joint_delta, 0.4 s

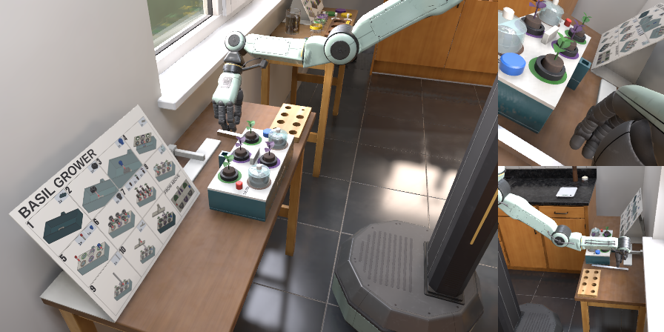R joints 0 46 45 37 -91 -82, 709 129 60, -9 0 -100, 8 100 -1, 28, tips 19 33 148, 31 80 150, 8 80 149, -13 48 80. Torso joints 664. Base. Camera 281 1179 730, 27 -75 -60, -94 -33 -1

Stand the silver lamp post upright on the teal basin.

R501507468504516481501t500499500i500500500m500500500r500500500 B500500500
